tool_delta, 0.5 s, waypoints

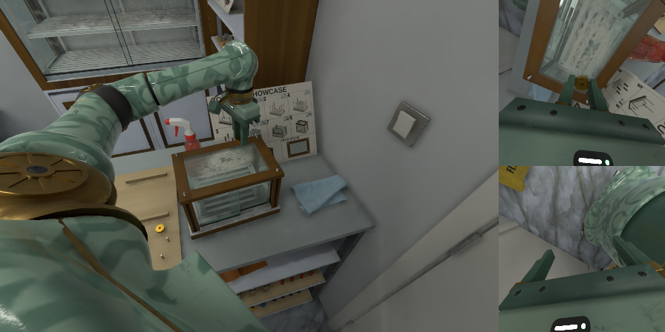R 158 875 -284, 1 100 1, -91 1 42, 110. L -25 400 517, -1 100 -1, -58 1 81, 26. Base. Camera 1516, 0 71 71, 100 0 0

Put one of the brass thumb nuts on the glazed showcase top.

R500500500 L474520497500500410491
